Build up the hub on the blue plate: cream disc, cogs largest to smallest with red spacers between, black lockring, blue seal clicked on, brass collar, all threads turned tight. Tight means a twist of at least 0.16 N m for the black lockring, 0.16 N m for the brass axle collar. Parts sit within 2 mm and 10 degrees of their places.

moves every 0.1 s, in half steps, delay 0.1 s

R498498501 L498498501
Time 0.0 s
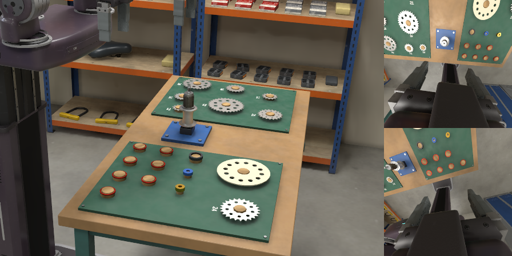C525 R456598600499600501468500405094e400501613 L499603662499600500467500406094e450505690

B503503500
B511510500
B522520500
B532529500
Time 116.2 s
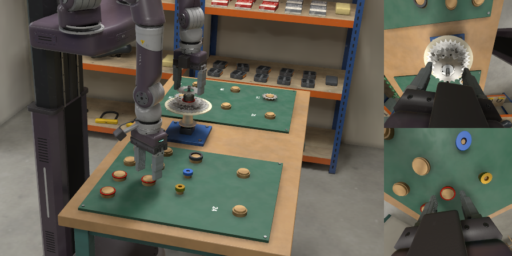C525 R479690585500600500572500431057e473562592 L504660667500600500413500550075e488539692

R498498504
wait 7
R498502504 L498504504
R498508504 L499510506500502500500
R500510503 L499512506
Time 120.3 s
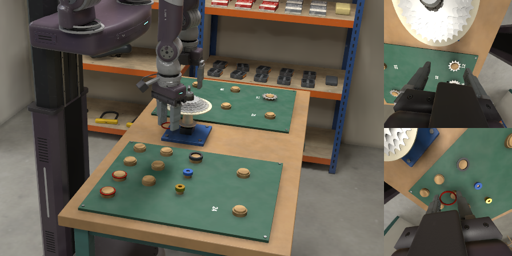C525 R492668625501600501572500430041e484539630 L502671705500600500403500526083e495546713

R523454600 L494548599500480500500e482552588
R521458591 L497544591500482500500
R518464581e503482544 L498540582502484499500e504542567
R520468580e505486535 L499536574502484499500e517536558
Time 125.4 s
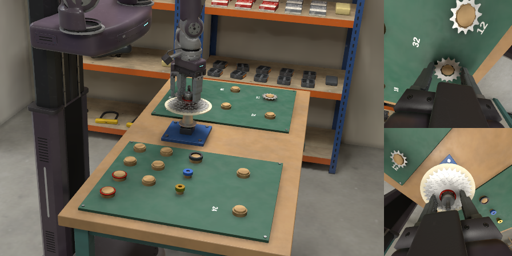C525 R505665668500600500572500430057e491540664 L500692740500600500400500501067e509567740

R495436497 L500450459500498500500
R491448489 L500448435500494500500
R485470479 L501446416498490501500
R475496461 L503446407498490501500
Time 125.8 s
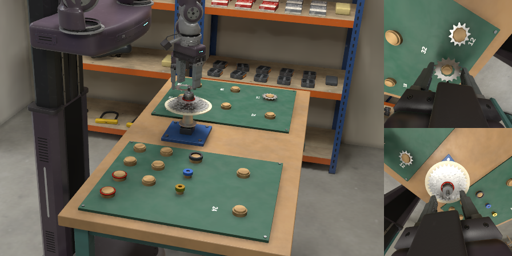C525 R504654666500600500572500430057e484530662 L501682730501600501400501498067e505556730

R464518444 L505444405498490501500
R455532431 L503444407498490501500
R450536422e513514466 L503444407498490501500e482448434
R446538420e506516461 L503444407498490501500e495448429
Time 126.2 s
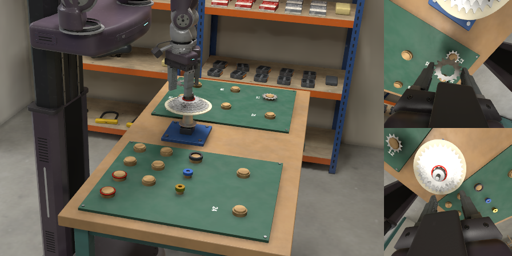C525 R497659654500600500572500430057e485531655 L502670710501600500400501491067e497544715

R449538417 L505444402498490501500e477452447
R447540414 L505444402498490501500e458458468
R442540418 L505444405500490500500
R444538419 L505450405500490500500
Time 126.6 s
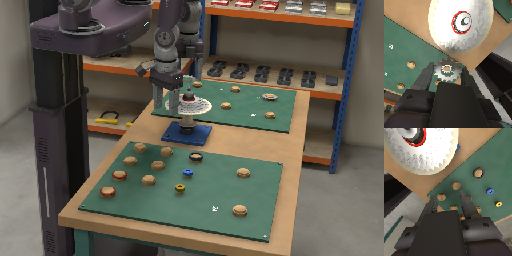C525 R486667636500600501572501431057e486538638 L503658690500600501401500483067e493534703

R446538420 L503462407500490500500
R449538417 L502480415498490501500
R449538417 L504498429497492500500
R448538418 L503520456
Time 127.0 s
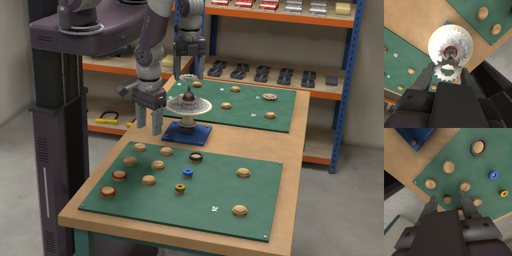C525 R475675618500600501572501430057e482547616 L504652671500600501403500476067e487531697

R448538418 L501536479
R449536420 L498536494500498500500
R452536423 L498528501
R458532434 L500514503
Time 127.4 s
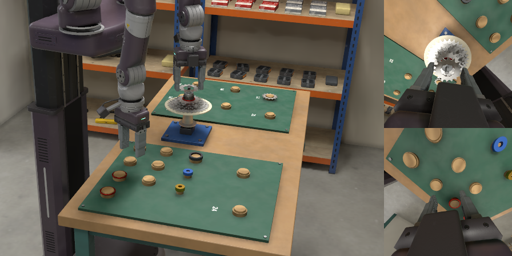C525 R463685598501600501572500431057e466557593 L504660666500600501403500475067e488538691

R465526448
R478520467
R487516482
R496508493
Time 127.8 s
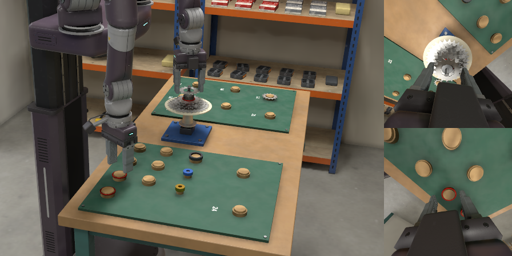C525 R458690591500600501572500430057e460561587 L504660666500600501403500475067e488539690

R499502498
hold
hold
hold
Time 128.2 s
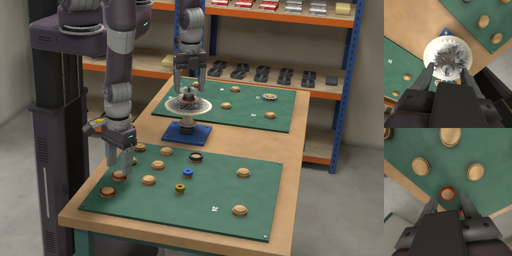C525 R458690590500600500572500430057e459562587 L504660666500600501403500475067e489539690

L498498504
R499498506 L498498507
Re516502482
Re516502482
R500498503
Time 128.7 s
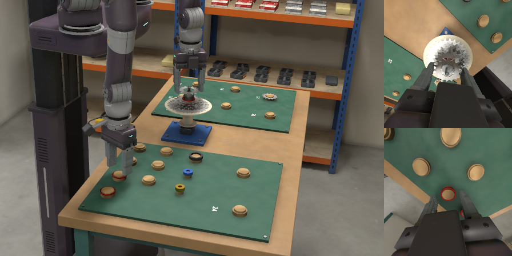C525 R458690590500600500572500430057e459562587 L504660667500600501403500475067e489539691

hold
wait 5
R500504503 L500504503
R500510503 L501508502
R498512501 L501512502
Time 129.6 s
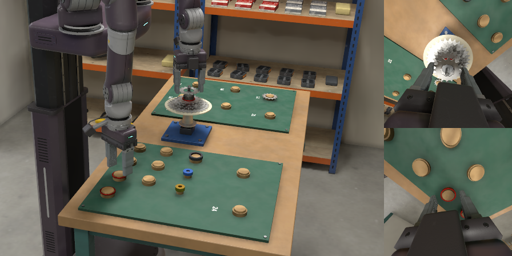C525 R458691590500600500572500430057e460563587 L504661667500600501403500475067e489539691

R498512501 L500512503
R498510501 L497510503
R500508503 L497512503
R500506503 L498516504
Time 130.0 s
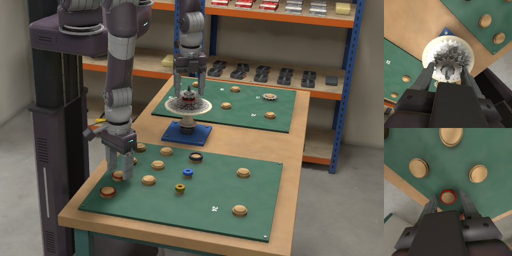C525 R458694590500600500572500430057e460566586 L504664667500600501403500475067e489541689

R500506503 L500518503
L500512503
R498500501
hold
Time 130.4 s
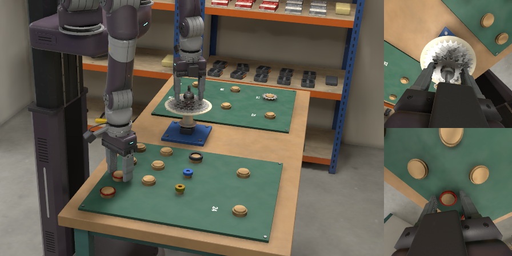C525 R458695590500600500572500430057e460567586 L505667667500600501403500475067e490544688

hold
R498498504498500501473 L497500503500500500516
hold
hold
L500498503
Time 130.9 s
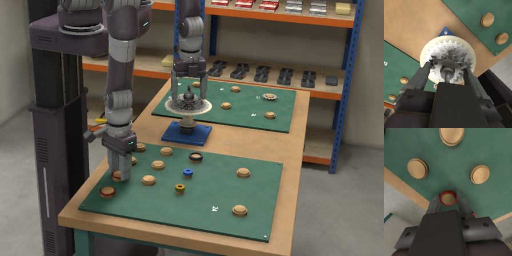C525 R458696590500600500572500430041e460568586 L504667667500600501403500475083e490544688

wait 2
R500478503 L498478501
R502460506499500498500 L501458504497500500492
R512452521 L509440514
R522452542 L521434529
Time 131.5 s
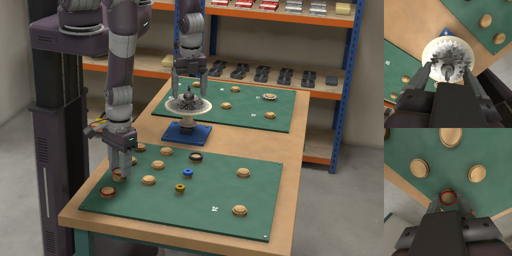C525 R459692590500600499572500430041e460563587 L505663667500600500403500475075e489541690

R537452563 L541448546
R548454580502498499500 L557474559
R553454589 L567504572
R553454592 L572524578
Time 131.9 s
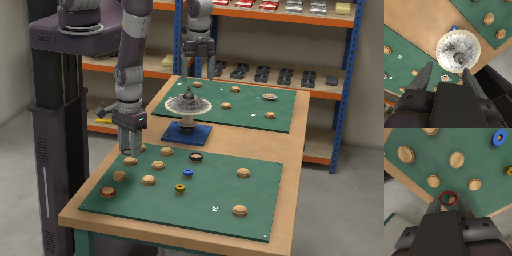C525 R467680605500600499572499431041e473552603 L514653677500600499403500475075e495533701

R551454590 L574534579502502499500
R550454588 L572538581
R551452590 L572540581
R553452589 L572540581
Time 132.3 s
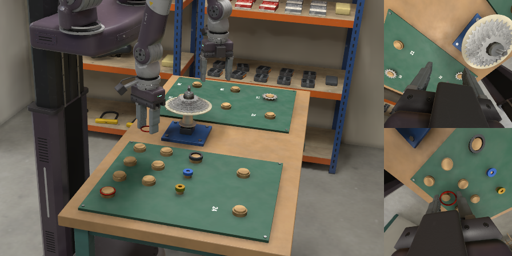C525 R477672621500600498572499431041e481544619 L528659691499600499403499476075e504538708

R553452589 L572540581502502499500
R552454587 L572538578
R545458577 L566534570
R542462566503500500500 L557530562
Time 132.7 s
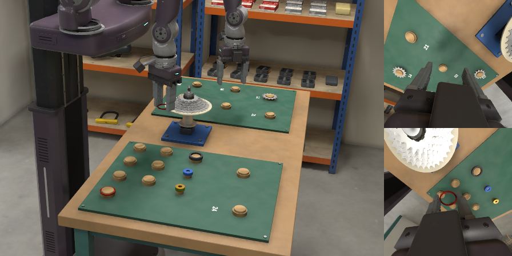C525 R489661642501600499572499431041e483532645 L545668709499600499403499477075e518548721

R544464565 L554530559503500497500
R549462574 L562534565
R550466578 L570538575502502499500
R546480574 L574538579
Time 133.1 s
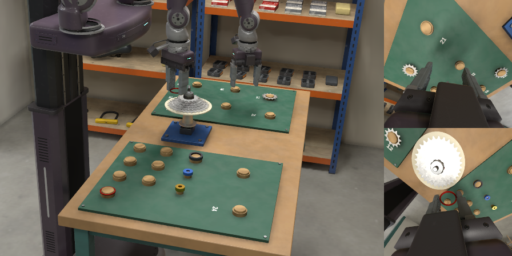C525 R497655655500600500572500431041e482528654 L556674720499600500403499477075e524555727

R536502559 L571540579
R522524536 L571540576
R510540515 L568538573503502497500
R503538503 L560532562
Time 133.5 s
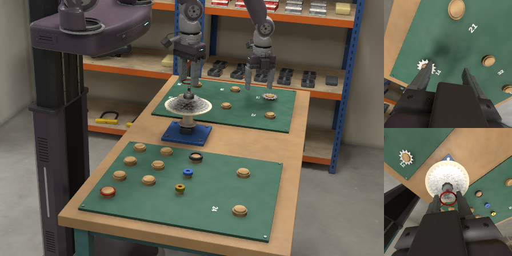C525 R505654668500600499572499431041e483530663 L571683737499600499403498478075e530569739

R499526498 L547526550
R496512498 L531518534
L518512522
L508506509
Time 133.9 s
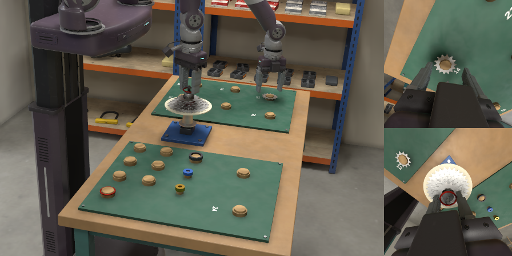C525 R505661668500600500572499431041e487535664 L583689748499600500402499479075e533583746

hold
hold
hold
hold
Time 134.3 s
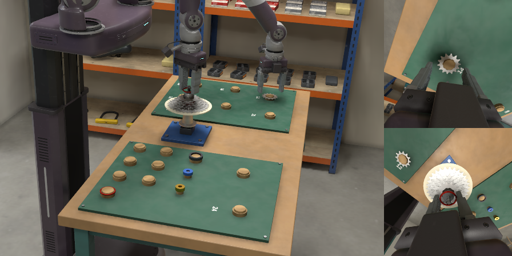C525 R505661668500600500572499431041e487535664 L583690749500600500402500479075e533584746

hold
R497498497 L496498498
L495496497
hold
hold
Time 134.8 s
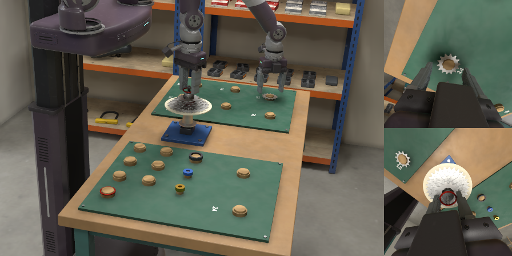C525 R505661668500600500572499431041e487535664 L583690749500600500402500479075e533583746

R496500498
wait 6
R499504498 L497504497
R498510501 L498510494
R497512500 L498512494
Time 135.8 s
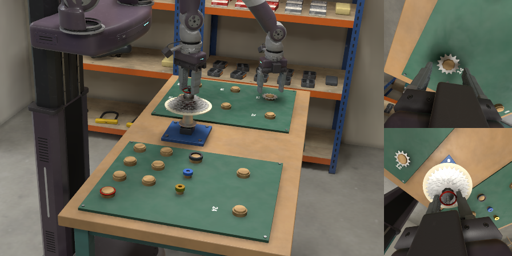C525 R505661668500600499572499431041e487535664 L583690749500600500402500478075e533584746

R497512500 L496512495
R499512498 L497510497
R499512498 L497508497
R496510498 L497508497
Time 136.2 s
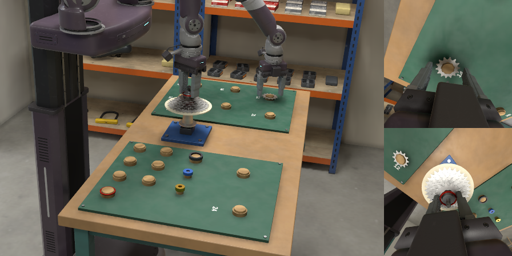C525 R505665668500600499572499431041e489539664 L583694748500600500402500478075e533588745

R496508498 L497506497
R497506500 L497502500
hold
L497498500
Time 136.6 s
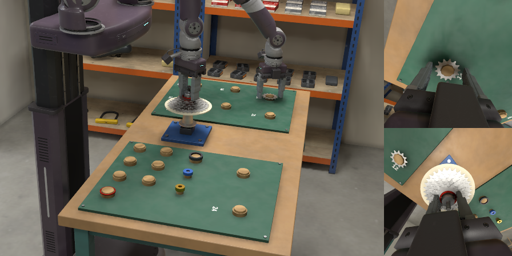C525 R505666668500600499572500431041e490540664 L583695748500600500402500479075e533589745

hold
hold
R499498498500500500516 L497498500499500498473
hold
L496496498500500500500
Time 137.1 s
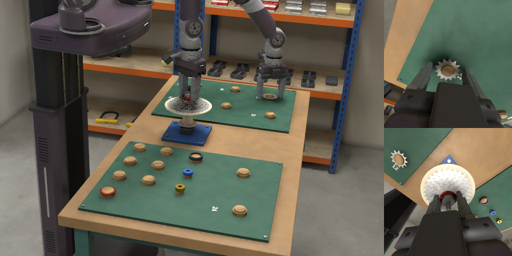C525 R505666668500600499572500431042e490540664 L583695748500600500402500479071e533589745

R496500498
L499496498
hold
hold
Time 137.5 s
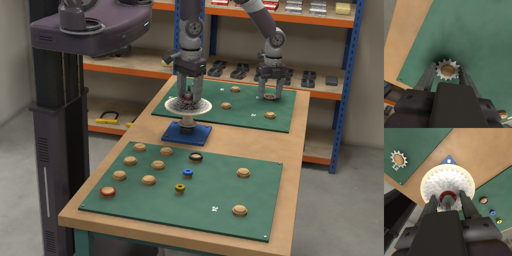C525 R505666668500600499572500431057e490540664 L583695748500600500402500479059e533589745

hold
R497480500 L496480498
R495460497 L493462495
R489444486 L482452484
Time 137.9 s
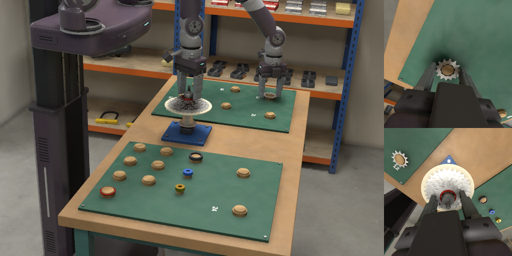C525 R505664668500600499572500431057e489539664 L583693748500600500402500479059e533587745

R483442473 L466456468
R473460452 L449458448
R462486433 L435460434
R455512418 L427460425500498500500
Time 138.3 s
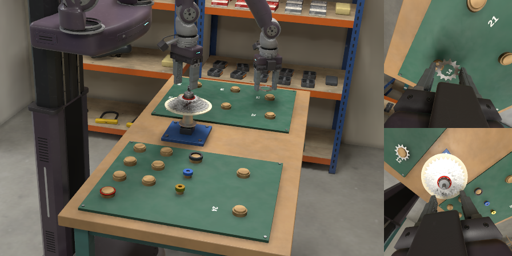C525 R500654658500600500572500431057e482528656 L574683738501600500402501478059e531570739

R450528409 L425460425
R448536406 L425462425
R448536406 L425462425
R452534405 L423460423
